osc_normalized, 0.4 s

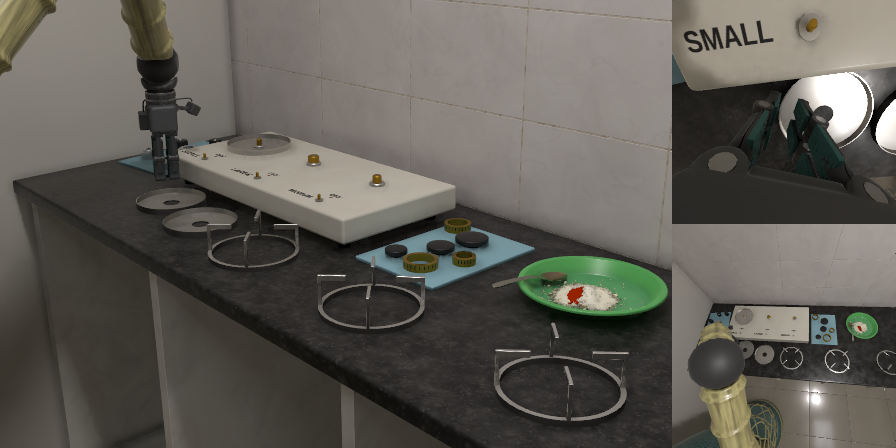R 701 -36 56, -1 0 -100, -53 -85 0, 21. Base. Camera -443 -1576 597, 69 64 -34, 67 -74 -2

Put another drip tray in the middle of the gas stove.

[-0.004, 0.006, -0.009, 0.000, 0.000, 0.000, 0.63, 0.000, 0.000, 0.000]
